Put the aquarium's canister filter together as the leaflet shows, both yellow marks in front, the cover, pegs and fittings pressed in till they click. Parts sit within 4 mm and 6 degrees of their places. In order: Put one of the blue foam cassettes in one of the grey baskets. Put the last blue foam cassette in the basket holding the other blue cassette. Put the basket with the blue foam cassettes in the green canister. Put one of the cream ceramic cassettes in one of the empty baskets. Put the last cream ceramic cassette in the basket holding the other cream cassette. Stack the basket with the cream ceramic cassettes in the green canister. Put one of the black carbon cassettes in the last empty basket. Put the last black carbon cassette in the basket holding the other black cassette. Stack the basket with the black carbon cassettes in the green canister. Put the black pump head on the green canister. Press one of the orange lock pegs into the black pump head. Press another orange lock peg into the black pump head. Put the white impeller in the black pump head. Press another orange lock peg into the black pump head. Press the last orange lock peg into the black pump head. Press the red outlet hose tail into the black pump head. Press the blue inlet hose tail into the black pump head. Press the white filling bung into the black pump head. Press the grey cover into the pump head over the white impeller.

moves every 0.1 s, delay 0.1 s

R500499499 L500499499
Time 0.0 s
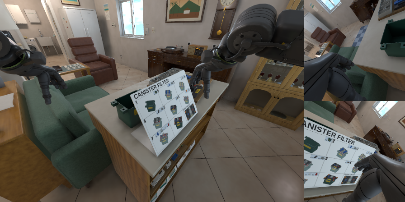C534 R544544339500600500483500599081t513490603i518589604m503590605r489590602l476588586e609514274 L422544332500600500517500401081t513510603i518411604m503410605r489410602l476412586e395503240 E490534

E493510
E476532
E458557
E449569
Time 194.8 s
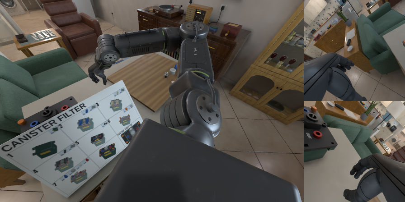C552 R445590356498600500409498542032t513517604i520561605m505562605r492533555l482533550e545546354 L371538231500600500589500454081t513510603i518411604m503410605r489410602l476412586e429497153 E437552

R559513535500513498500
R559514535500513499500e547532475
R559514535500514499500
R559515535500513499500
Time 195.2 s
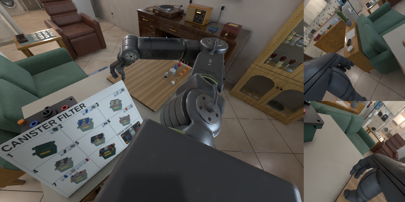C552 R465595368498600500417499555032t513517604i520561605m505562605r492533555l482533550e562557346 L371538231500600500589500454081t513510603i518411604m503410605r489410602l476412586e429497153 E437552

R559515535500513499500
R559515535500513499500e531521471
R559515534500514499500e527518472
R559514534501514499500e522516474
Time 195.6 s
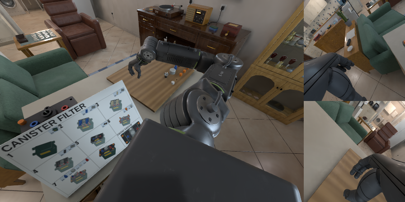C552 R484600380499600500426499568032t513517604i520561605m505562605r492533555l482533550e573565336 L371538231500600500589500455081t513510603i518411604m503410605r489410602l476412586e429497153 E437552

R558514534501514499500e519513476
R558514534501513499500e516510479
R558515534500513499500e513508482
R559515534500513499500e510507485
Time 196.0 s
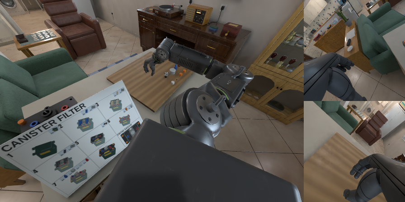C552 R503605392499600500438499578032t513517604i520561605m505562605r492533555l482533550e579569328 L371538231500600500589500455081t513510603i518411604m503410605r489410602l476412586e429497153 E437552

R559514535500514499500e507504489
R559514535501514499500e505504491
R558514534501514499500e503502495
R558514534501513499500e500503499
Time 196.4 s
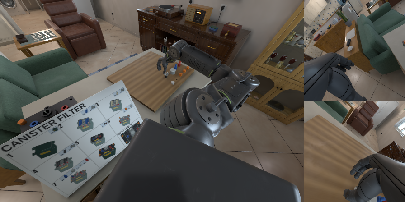C552 R523610404499600500451500587032t513517604i520561605m505562605r492533555l482533550e581570325 L371539231500600500589500455081t513510603i518411604m503410605r489410602l476412586e428497153 E437552

R558514534501513499500e498502502
R558513534501513499500e496501505
R555513533501513499500e493501509
R552512530501512499500
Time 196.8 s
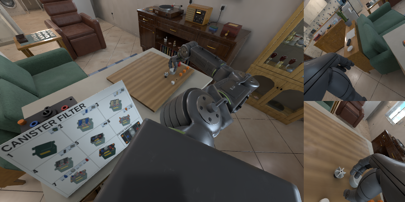C552 R542615416499600500465500594032t513517604i520561605m505562605r492533555l482533550e580571326 L371538231500600500589500455081t513510603i518411604m503410605r489410602l476412586e428497153 E437552

R543509525501510499500
R533506519501508499500
R520503511
R510501505501503499500
